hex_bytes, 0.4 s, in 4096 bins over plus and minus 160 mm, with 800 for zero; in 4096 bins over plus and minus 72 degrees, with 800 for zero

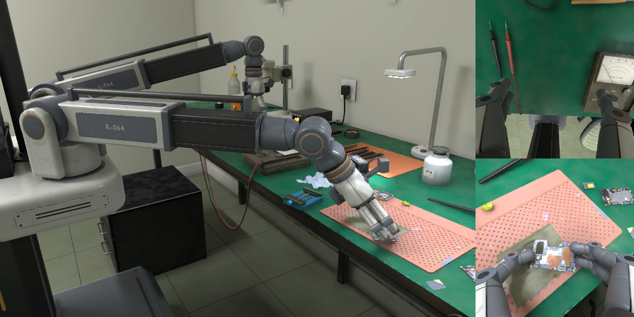R 285 393 640, 61 79 -8, -4 -7 -100, 54, tips 0 -38 136, 12 28 131, -12 37 133. L 47 299 1221, 0 100 0, 48 0 -88, 126, tips 0 75 145, 12 -74 147, -12 -74 147. Camera 409, -1 34 94, 100 4 0

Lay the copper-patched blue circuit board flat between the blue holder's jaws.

86A80B761800800800B188008008008008008008008008007FF7FF800800800800000800800800800800800800800800
